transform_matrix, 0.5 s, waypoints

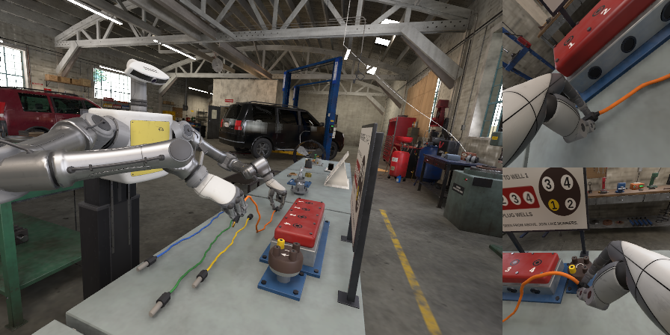R 608 -188 205, 10 61 -79, 98 -19 -2, 2, tips 17 38 133, 17 63 134, 7 49 68, -11 47 60. L 587 368 40, 0 7 -100, -100 0 0, 2, tips 17 -38 133, 18 -63 134, 7 -49 67, -11 -46 60. Base. Camera 871 -805 461, -34 92 -18, 93 36 8
right matrix: 0.165 0.981 0.104 0.608 0.771 -0.194 0.606 -0.188 0.615 -0.019 -0.789 0.205; gripper: 0.002; thumb: 0.017 0.038 0.133; index: 0.017 0.063 0.134; middle: 0.007 0.049 0.068; ring: -0.011 0.047 0.060
left matrix: -0.002 -1.000 -0.002 0.587 -0.998 0.002 0.070 0.368 -0.070 0.002 -0.998 0.040; gripper: 0.002; thumb: 0.017 -0.038 0.133; index: 0.018 -0.063 0.134; middle: 0.007 -0.049 0.067; ring: -0.011 -0.046 0.060
base: 0.000 0.000 0.000

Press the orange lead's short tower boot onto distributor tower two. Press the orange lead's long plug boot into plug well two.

right matrix: 0.172 0.979 0.111 0.587 0.712 -0.201 0.673 -0.176 0.681 -0.037 -0.731 0.218; gripper: 0.000; thumb: 0.018 0.066 0.121; index: 0.023 0.036 0.121; middle: 0.007 0.048 0.068
left matrix: -0.002 -1.000 -0.003 0.587 -0.998 0.002 0.070 0.368 -0.070 0.003 -0.998 0.025; gripper: 0.000; thumb: 0.020 -0.066 0.121; index: 0.023 -0.036 0.121; middle: 0.007 -0.048 0.069; ring: -0.011 -0.045 0.061
base: 0.000 0.000 -0.001
